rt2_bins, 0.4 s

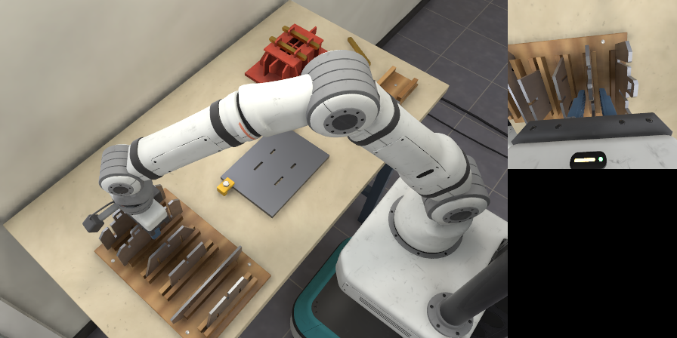R 495 423 69, 0 0 -100, 100 -2 0, 26. Camera 71 586 928, 35 -41 -85, -76 -64 0

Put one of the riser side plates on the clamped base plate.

0 128 128 128 128 128 128 254
